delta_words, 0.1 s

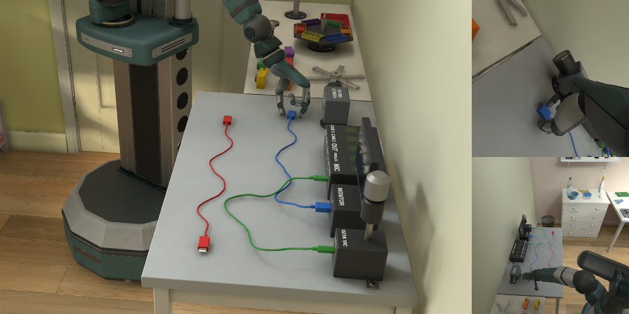R 172 781 1469, -7 95 -30, 97 0 -23, 18, tips 15 24 124, 16 70 125, 6 43 75. Base. Camera 796, 2 53 85, 100 -3 0

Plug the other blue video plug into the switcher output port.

R right 0 close 5t500504500i499496500m500500499 B500500500
